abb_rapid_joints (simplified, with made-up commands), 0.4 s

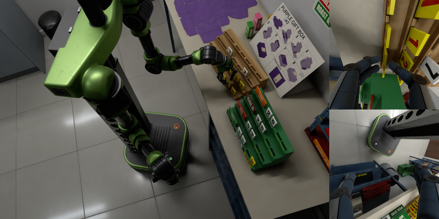R joints 42 -12 135 4 -110 -162, 279 -346 925, -17 46 -87, -52 71 48, 126, tips 0 -75 146, 12 74 147, -12 74 147. L joints -6 -4 126 -17 -78 -138, 510 183 939, 21 -19 -96, 83 55 8, 18, tips 0 18 145, 12 -17 147, -12 -17 146. Torso joints 634. Base. Camera 497 -622 2210, -22 41 -89, 97 19 -15
T_ROB_R: MoveAbsJ [41.9,-12.1,134.6,3.7,-109.9,-161.8], v10, fine, tool0;
T_ROB_R: g_MoveTo 126.1;
T_ROB_R: Set_thumb [0.0,-74.9,145.6];
T_ROB_R: Set_index [11.5,73.7,146.7];
T_ROB_R: Set_middle [-11.5,73.7,146.7];
T_ROB_L: MoveAbsJ [-6.1,-3.8,125.7,-16.8,-77.9,-138.0], v10, fine, tool0;
T_ROB_L: g_MoveTo 17.7;
T_ROB_L: Set_thumb [0.0,18.1,145.2];
T_ROB_L: Set_index [11.5,-16.6,146.6];
T_ROB_L: Set_middle [-11.5,-16.6,146.2];
Set_torso [633.7];
Set_base [0.0,0.0,0.0];

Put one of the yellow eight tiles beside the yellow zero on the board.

T_ROB_R: MoveAbsJ [41.8,-12.2,134.7,3.6,-109.8,-161.8], v10, fine, tool0;
T_ROB_R: Set_middle [-11.5,73.6,146.7];
T_ROB_L: MoveAbsJ [-6.0,-4.9,123.4,-17.0,-74.5,-137.1], v50, fine, tool0;
T_ROB_L: g_MoveTo 17.6;
T_ROB_L: Set_thumb [0.0,18.2,145.1];
T_ROB_L: Set_index [11.5,-16.8,146.6];
T_ROB_L: Set_middle [-11.5,-16.7,146.1];
Set_base [0.1,0.0,0.0];
